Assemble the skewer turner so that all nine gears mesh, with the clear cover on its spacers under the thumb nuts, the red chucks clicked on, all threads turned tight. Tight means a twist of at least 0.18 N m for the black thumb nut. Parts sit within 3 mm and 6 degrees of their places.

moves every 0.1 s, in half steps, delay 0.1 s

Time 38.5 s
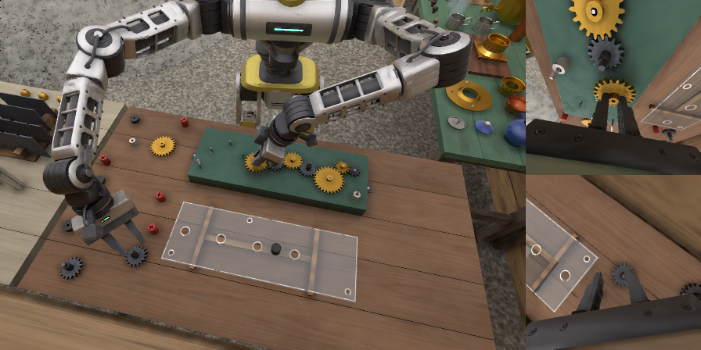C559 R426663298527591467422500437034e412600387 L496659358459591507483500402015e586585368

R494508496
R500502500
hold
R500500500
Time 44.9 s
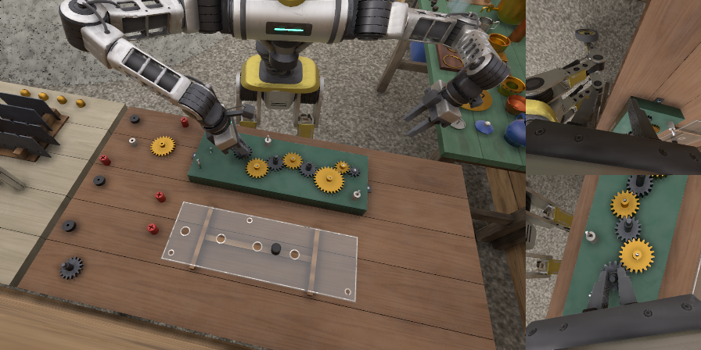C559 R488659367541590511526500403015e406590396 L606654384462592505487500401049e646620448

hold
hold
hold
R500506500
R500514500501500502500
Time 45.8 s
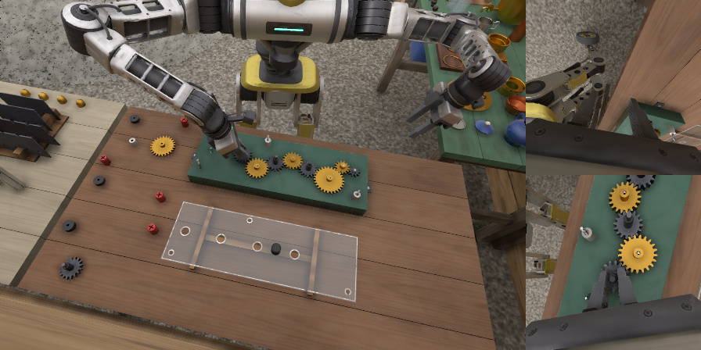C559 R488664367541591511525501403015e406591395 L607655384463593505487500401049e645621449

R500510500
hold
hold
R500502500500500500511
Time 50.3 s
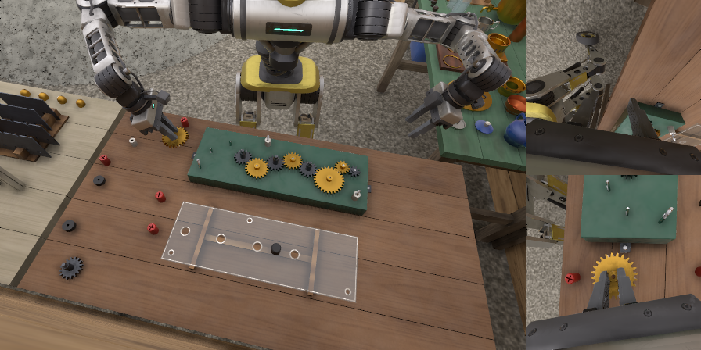C559 R441661381542591503508500400015e388610447 L607655384463593505487500401049e645621449

R625468489500472500500
R624480490501472497500e526440379
R617494491501476497500e539444382
R591506490499482498500
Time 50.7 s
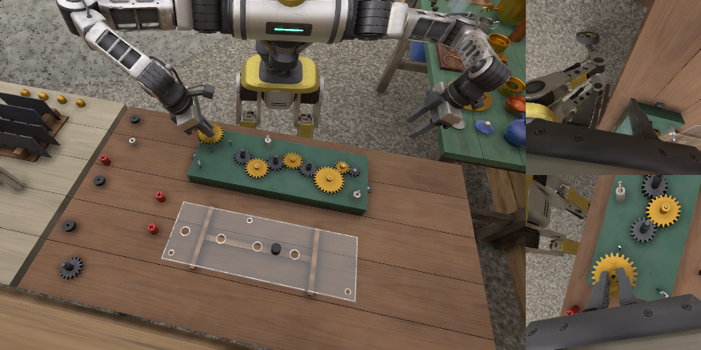C559 R468656379540591512528500404015e390599423 L607655384463593505487500401049e645621449

R553518495499488498500
R522516496
R507508497
R502502499500500500500
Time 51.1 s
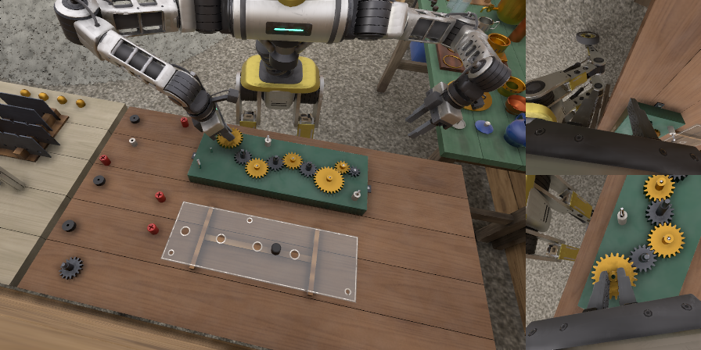C559 R478659378539591515536500407015e397594408 L607655384463593505487500401049e645621449

hold
hold
R497500499500498500500
hold
R497506499500498500500
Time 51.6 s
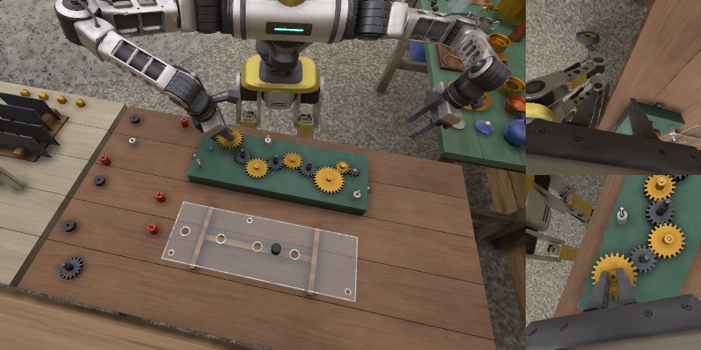C559 R478659378539591515536500407015e397594408 L607655384463593505487500401049e645621449

R500514500
R500520500
R500522500
R500522500
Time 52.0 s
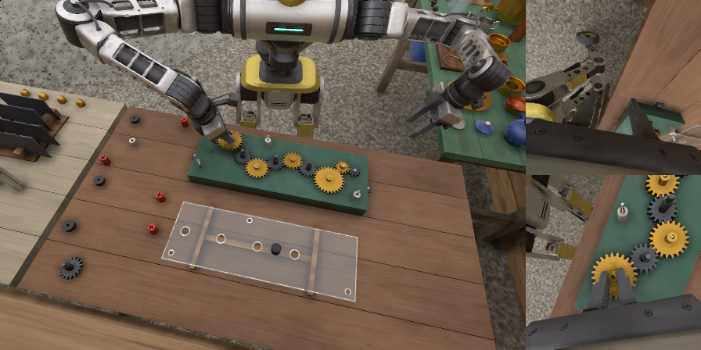C559 R478662378539591516537500407015e397595407 L607655384463593505487500401049e645621449

R500518500
R500510500
hold
hold
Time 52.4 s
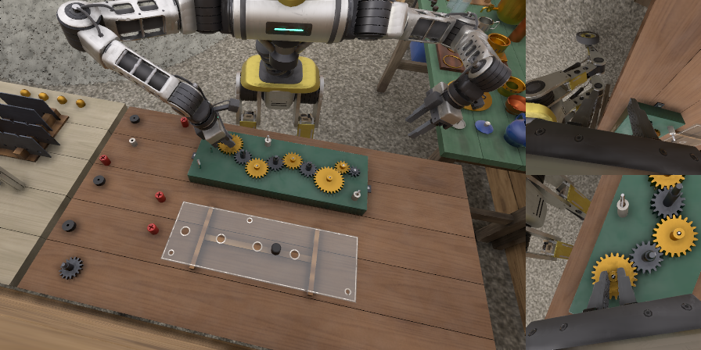C559 R478666378539591516537500407015e398597406 L607655384463593505487500401049e645621449

R500502500500500500511
hold
hold
hold
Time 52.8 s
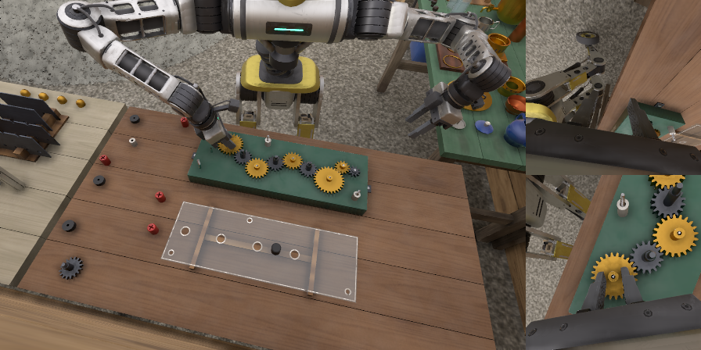C559 R478666378539591516537500407026e398597406 L607655384463593505487500401049e645621449

R498490501
R497474499
R474464501498504501500
R435462507500510500500
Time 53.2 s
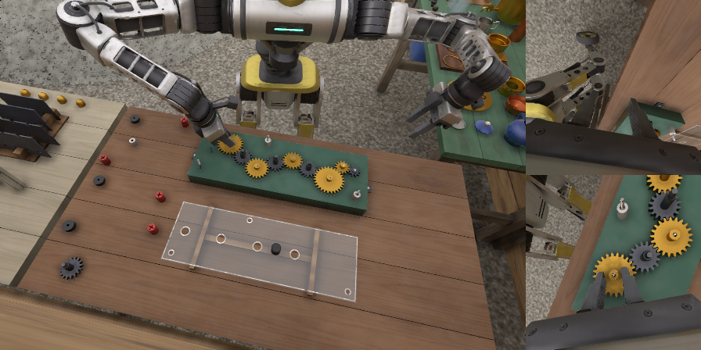C559 R477663378539591515537500407026e397596407 L607655384463593505487500401049e645621449

R405466510500516500508
R390478510500518500500
R384490509500518500500
R383498509503518501500
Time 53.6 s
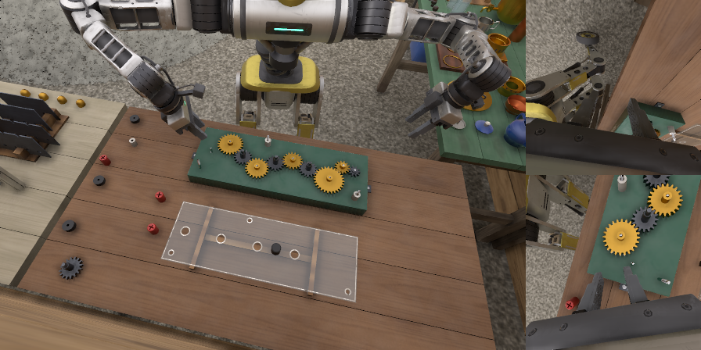C559 R456656380541591510525499403034e389601428 L607655384463593505487500401049e645621449

R381502510503518501500
R379506511500518500500e504538578
R381512510500518500500e507538561
R380516508501518502500e507530548
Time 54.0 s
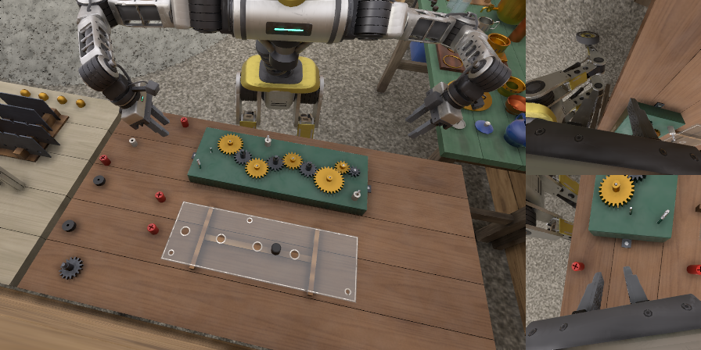C559 R430657382543590504511499401034e388610448 L607655384463593505487500401049e645621449

R386524508501518502500e507518532
R398532509501516502500e506512526
R421536507501512502500
R454532502501508502500
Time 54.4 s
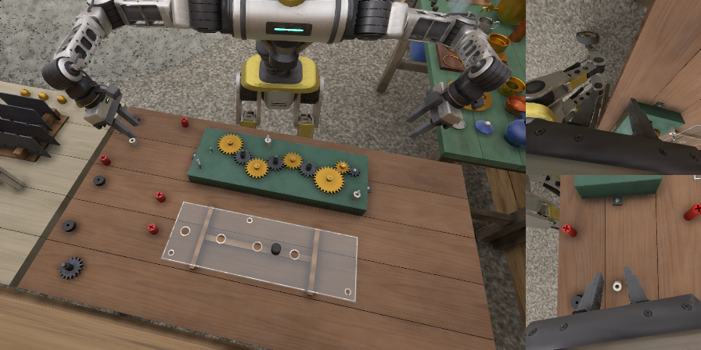C559 R406662384543590499499500400034e389615456 L607655384463593505487500401049e645621449

R480524501
R494510501
hold
hold
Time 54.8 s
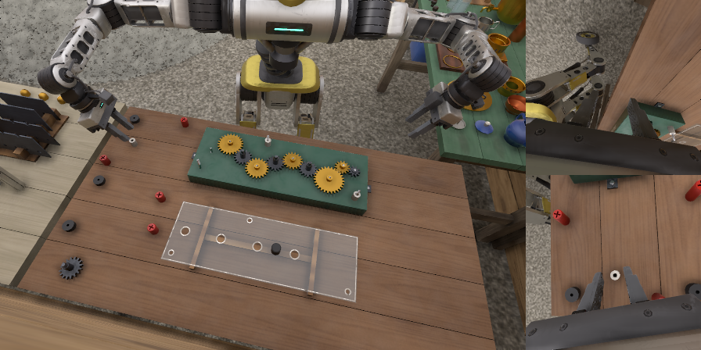C559 R402666385542591498496500400034e389615457 L607655384463593505487500401049e645621449

R500516500
R498532501
R498540501500502500500
R500538500
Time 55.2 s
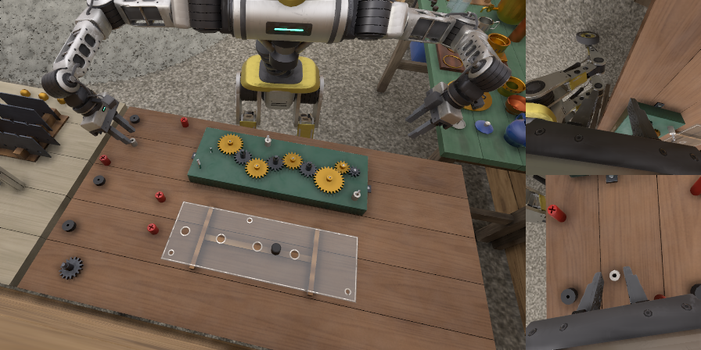C559 R402671385542591498496500400034e389615457 L607655384463593505487500401049e645621449

R500528500
R500514500
R500506500
R500502500500500500466
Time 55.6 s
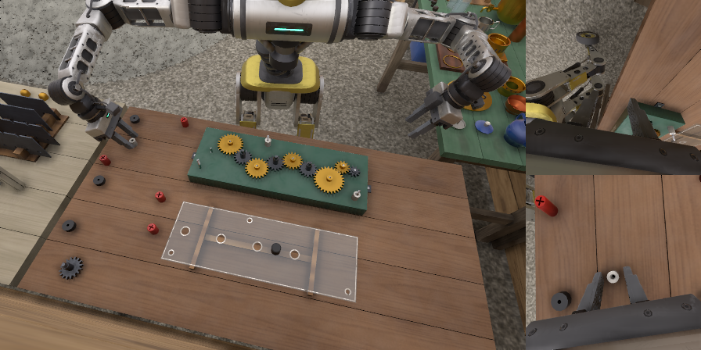C559 R402676385542591498495500400034e389614456 L607655384463593505487500401049e645621449

hold
hold
hold
R500496500
R502482499
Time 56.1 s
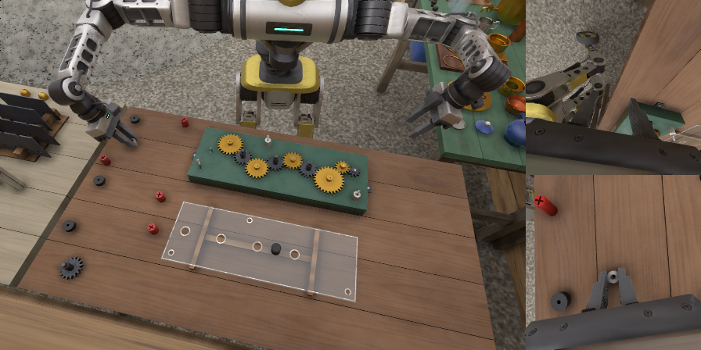C559 R402676385542591498495500400017e389614456 L607655384463593505487500401049e645621449

R509466496
R538452482e498500492
R569442467e495496476
R588444456
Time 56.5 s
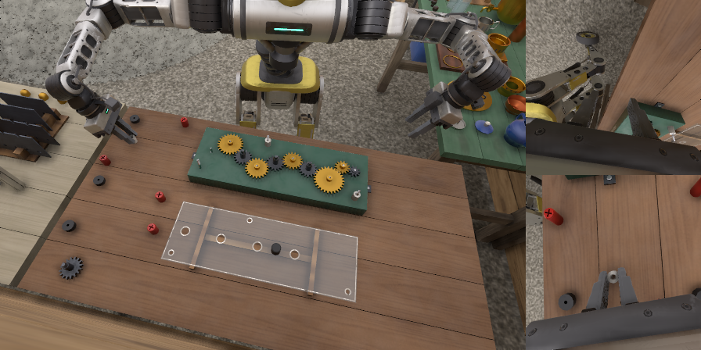C559 R406669383542591498495500400017e389614456 L607655384463593505487500401049e645621449

R595450453
R601458452
R603464451
R603468451
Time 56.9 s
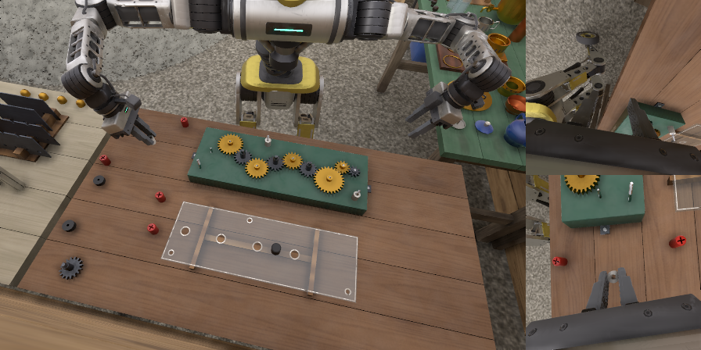C559 R426658373542591498495500400017e387609444 L607655384463593505487500401049e645621449

R602472449e512450414
R598482451
R588490456
R561506469
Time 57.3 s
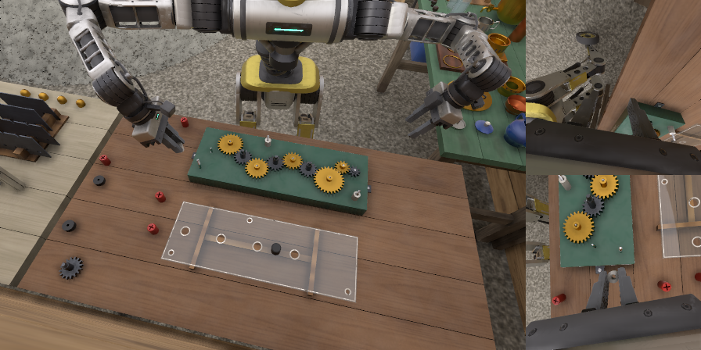C559 R449652362542591498496500400017e390598425 L607655384463593505487500401049e645621449

R532514483
R512510492
hold
hold
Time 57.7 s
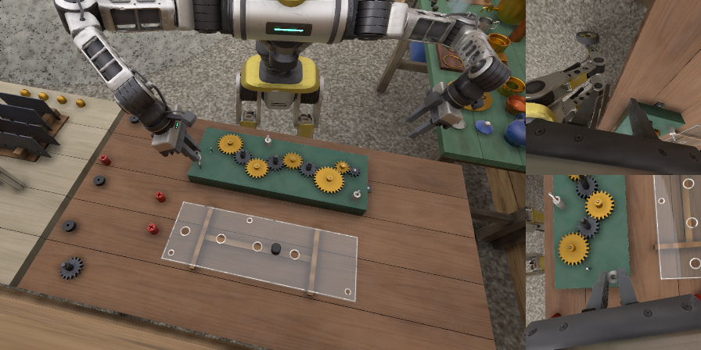C559 R458654357542591498495500400017e393595416 L607655384463593505487500401049e645621449

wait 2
R498502501
R496506502
R498514501
R498524501
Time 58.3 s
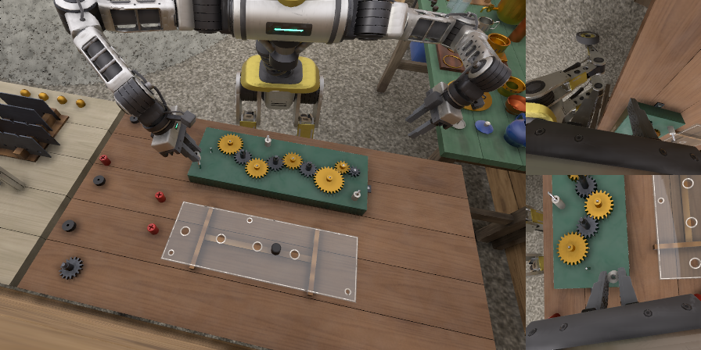C559 R458654357542591498495500400017e393596417 L607655384463593505487500401049e645621449

R500536500
R500542500
R500542500
R500536500
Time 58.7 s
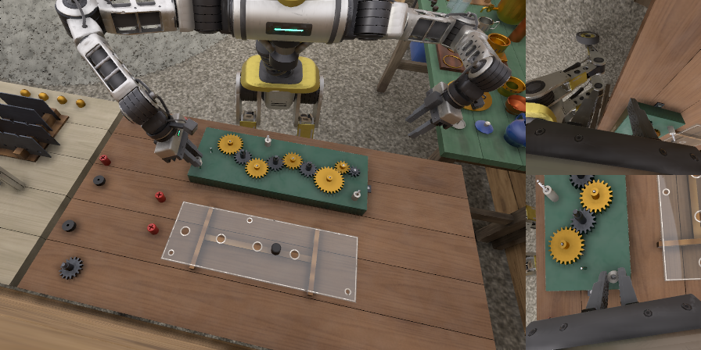C559 R458662357542591498495500400017e393598416 L607655384463593505487500401049e645621449

R500520500
hold
hold
R500502500500500500511
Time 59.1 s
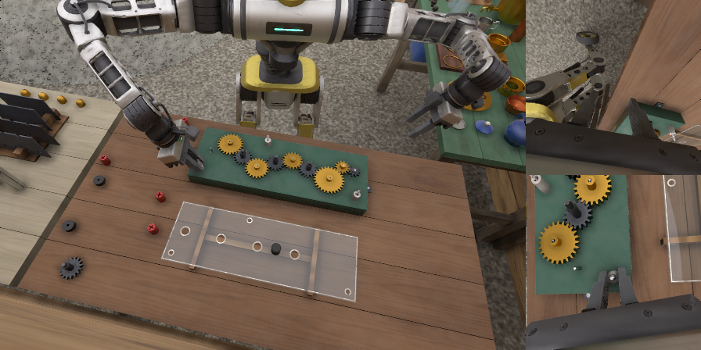C559 R458666358542591498495500400017e393599415 L607655384463593505487500401049e645621449

hold
hold
hold
R500488500
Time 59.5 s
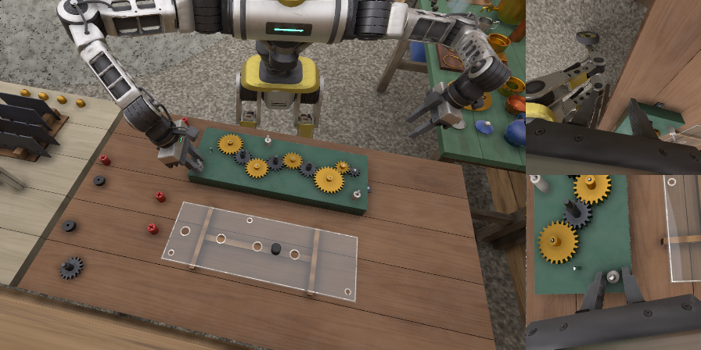C559 R458667358542591498495500400028e393599415 L607655384463593505487500401049e645621449

R500470500e500486504
R490450487500508500500
R468436466501524497500
R443442441500546496506
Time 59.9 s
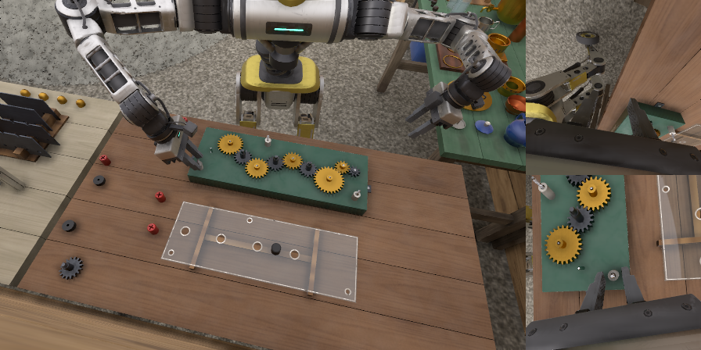C559 R457660356542591497493500400028e393597416 L607655384463593505487500401049e645621449

R421464418497564495500
R406484405497574493500
R402494401497578493500e501498497
R399502400496578495500e507490486
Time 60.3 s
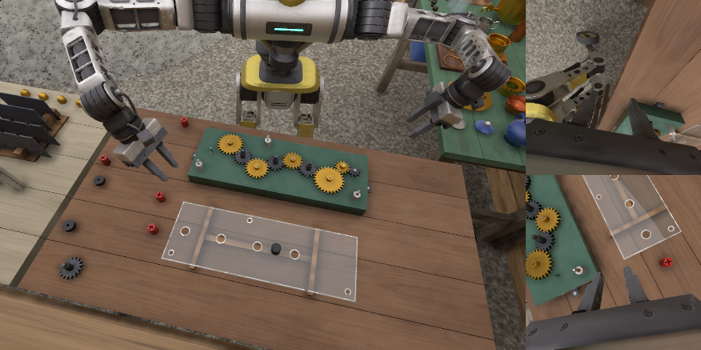C559 R441651340541588477450500413034e392597419 L607655384463593505487500401049e645621449

R397506401494578496500e510492475
R395508401492578497500e515492466
R396514403490578498500
R396518403491578500500e528502442
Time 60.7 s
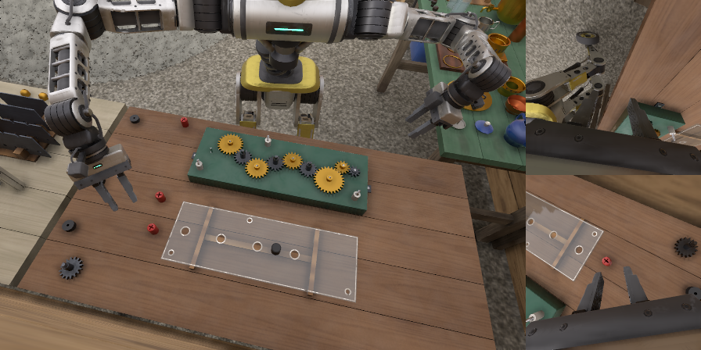C559 R418652318523586454410501457034e394595414 L607655384463593505487500401049e645621449

R395524406492576502500e538510426
R401532412492572502500
R410540423492566502500
R433542443495550503500
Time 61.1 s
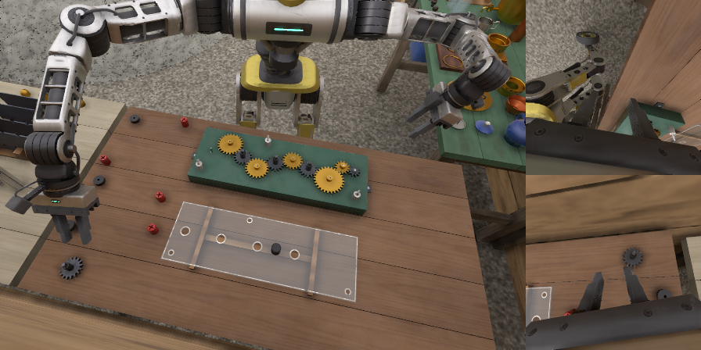C559 R395657298494583444401501513034e402597399 L607655384463593505487500401049e645621449

R464538466497528504500
R486526485497512504500
R497514495
hold
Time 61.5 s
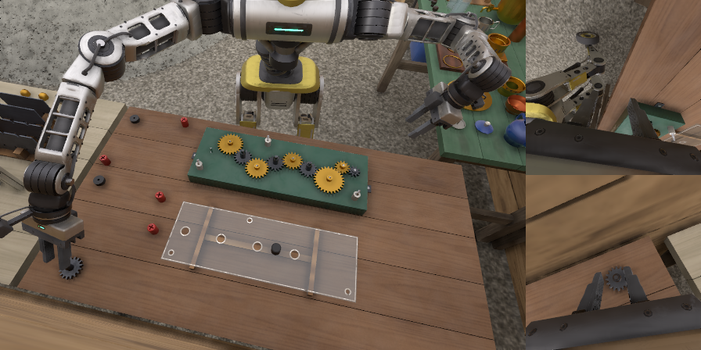C559 R385665289479581446407500537034e411603388 L607655384463593505487500401049e645621449

hold
R500500500
R500508500
R499524503500502500500
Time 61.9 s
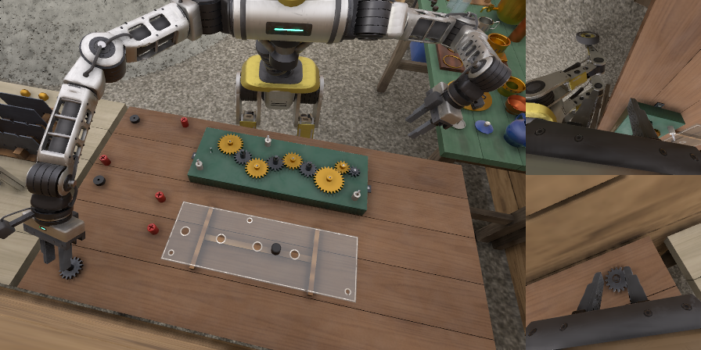C559 R385665289478581445407500537034e411603388 L607655384463593505487500401049e645621449

R501538502
R500542500
R500534500
R500522500
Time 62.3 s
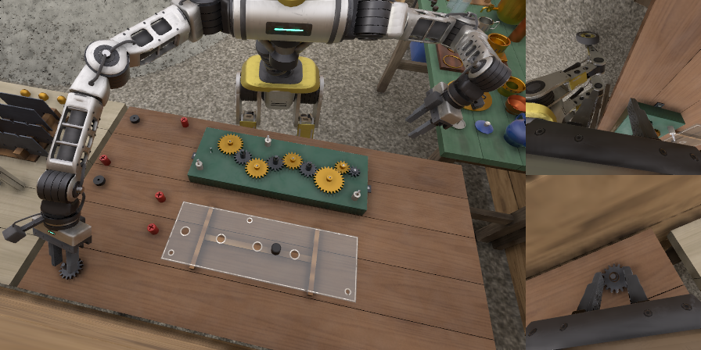C559 R385673289478581446408500538034e412607387 L607655384463593505487500401049e645621449

R500510500
hold
R500502500500500500466
hold
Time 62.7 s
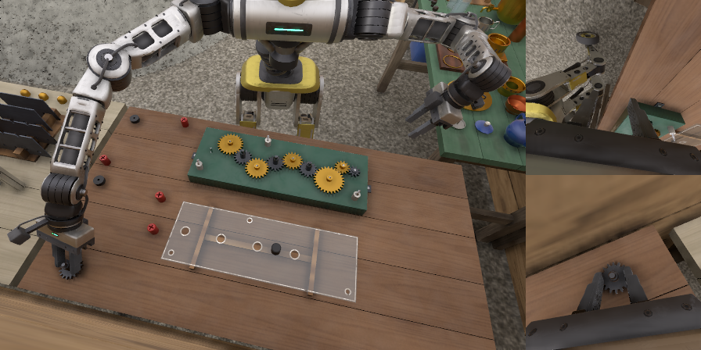C559 R385675289478581445408500538034e413609386 L607655384463593505487500401049e645621449

hold
hold
R503490501
R504472503500498500500
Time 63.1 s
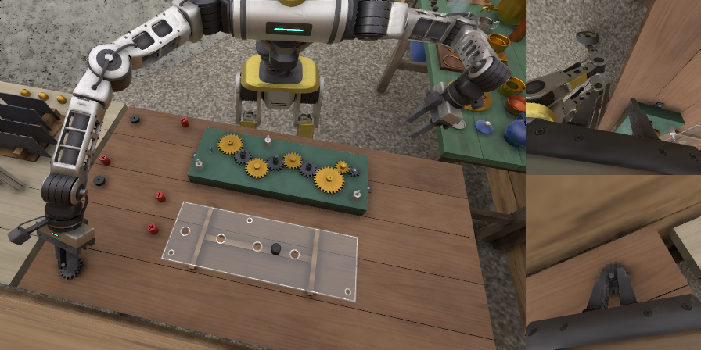C559 R385675289478581446408500538015e413609386 L607655384463593505487500401049e645621449

R514456515500488500500
R538450537500474500500
R557446555500466500500e438460574
R575448569500456500500
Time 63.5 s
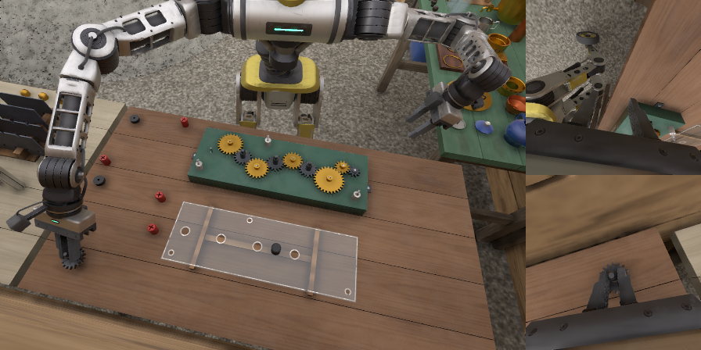C559 R391666295485581443403500526015e406602393 L607655384463593505487500401049e645621449

R587452580502446499500
R593458589502440499500
R595464592499438498500
R598468593499438498500
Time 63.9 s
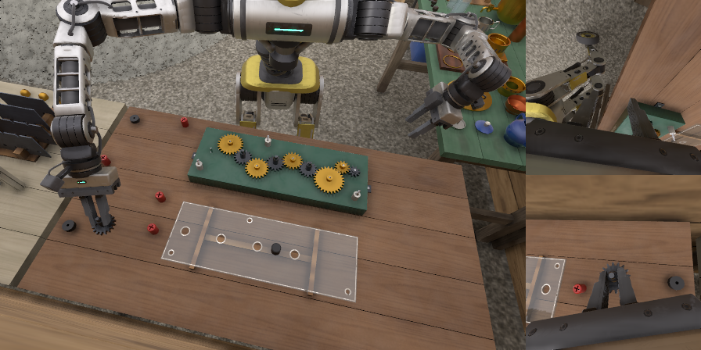C559 R410656313508581442401499485015e394598413 L607655384463593505487501401049e645621449

R598472595502438499500
R597476598502438499500
R596480600502438499500
R596484600502438499500
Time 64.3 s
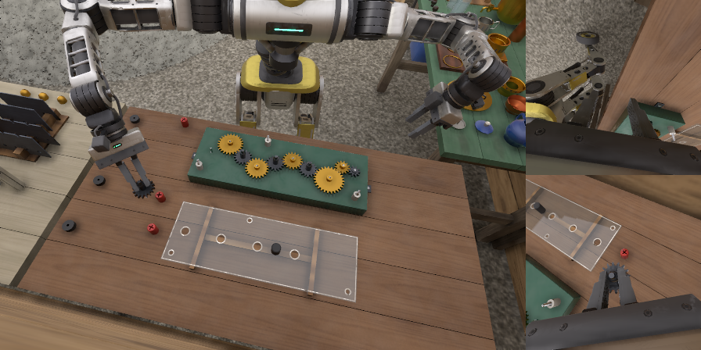C559 R431650334533581452418500442015e389602427 L607655384463593505487500401049e645621449

R596490600500436500500
R595498601499436498500
R593508602501438497500
R584524593502444499500
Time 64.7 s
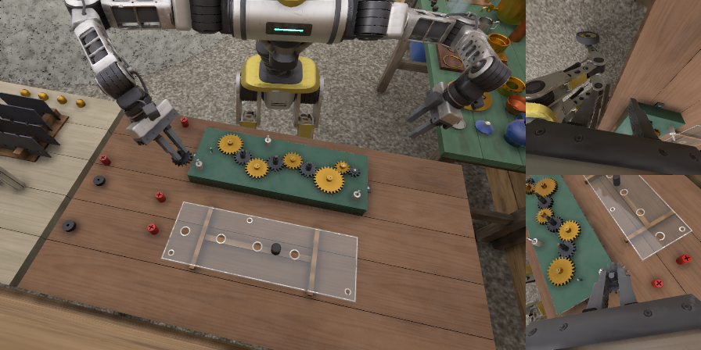C559 R452649357552581472454499411015e388604434 L607655384463593505487500401049e645621449

R568536578502452499500
R544540550502470499500e502496490
R519534522502486499500e503494492
R505518506
